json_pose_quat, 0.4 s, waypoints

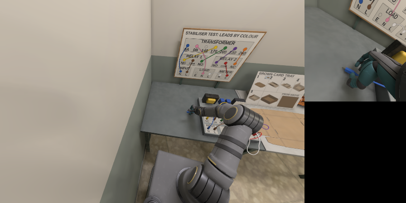R 584 -8 21, 3 27 -96, 99 -11 0, 12, tips 14 22 91, 14 57 92, 5 36 62. Base. Camera 14 178 763, 62 17 -77, 26 -97 0
{"arm": {"position": [0.584, -0.008, 0.021], "rotation": [0.090, -0.738, -0.661, -0.100], "gripper": 0.012, "thumb": [0.014, 0.022, 0.091], "index": [0.014, 0.057, 0.092], "middle": [0.005, 0.036, 0.062]}, "base": [0.000, 0.000, 0.000]}

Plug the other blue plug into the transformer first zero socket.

{"arm": {"position": [0.584, -0.004, 0.002], "rotation": [0.092, -0.738, -0.660, -0.103], "thumb": [0.014, 0.021, 0.091]}}
